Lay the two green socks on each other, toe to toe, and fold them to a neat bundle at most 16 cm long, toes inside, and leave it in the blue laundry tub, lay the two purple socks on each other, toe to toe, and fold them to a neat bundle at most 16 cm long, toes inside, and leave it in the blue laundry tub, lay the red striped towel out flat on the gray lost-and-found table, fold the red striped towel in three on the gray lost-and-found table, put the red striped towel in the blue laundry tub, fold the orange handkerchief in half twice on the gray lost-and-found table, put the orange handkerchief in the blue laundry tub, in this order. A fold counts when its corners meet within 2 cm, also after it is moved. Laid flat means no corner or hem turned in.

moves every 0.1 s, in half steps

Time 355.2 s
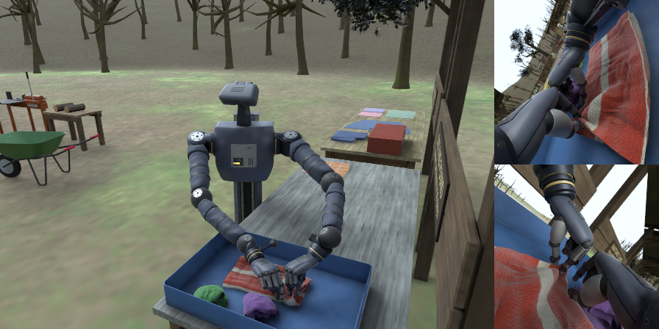C521 R521701465528578444535437431005t515532624i516561626m506543575r490540566l478539560e447659566 L533700466487593465597519515000t514463625i516447626m506455563r490457556l478458551e584641557

L496498491500498500500
hold
hold
L500500500
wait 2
L499500498
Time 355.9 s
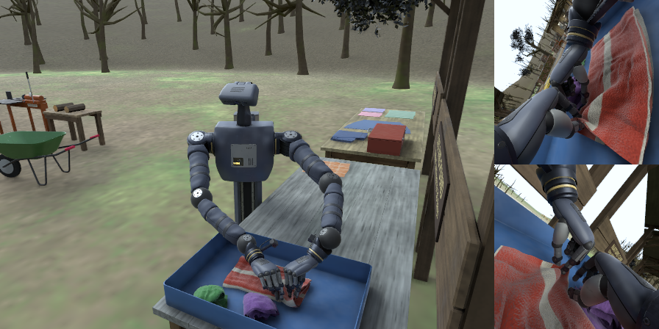C521 R521701465528578444535437431005t515532624i516561626m506543575r490540566l478539560e447659566 L533700465487593465597519515000t514463625i516447626m506455563r490457556l478458551e583641556

L499502494498500501500
L498502490494500502500
L499504487494500502500
L500502489497500503500
L499502492497498503500
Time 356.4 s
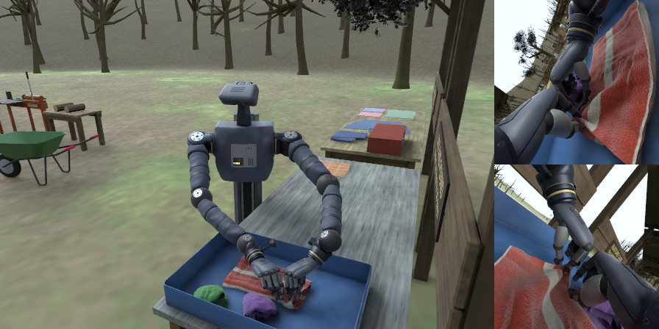C521 R521701465528578444535437431005t515532624i516561626m506543575r490540566l478539560e447659566 L533700462485591462596522515000t514463625i516446626m506455563r490457556l478458551e580643556

hold
L501500497
hold
hold
R498494501
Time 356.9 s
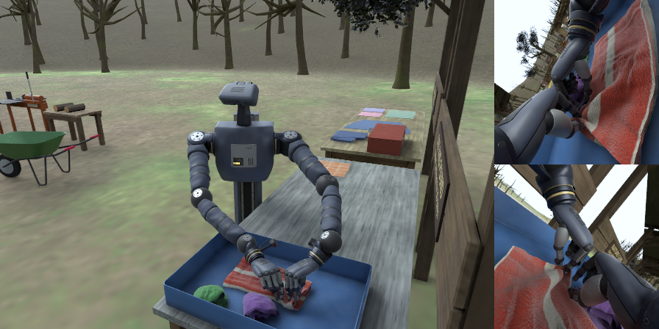C521 R521701465528578444535437431005t515532624i516561626m506543575r490540566l478539560e447659566 L533700462485591461596523515000t514463625i516446626m506455563r490457556l478458551e579643556

R496488502
R493482503
R490478507
R481476512e454482489
R473474518 Li509541475
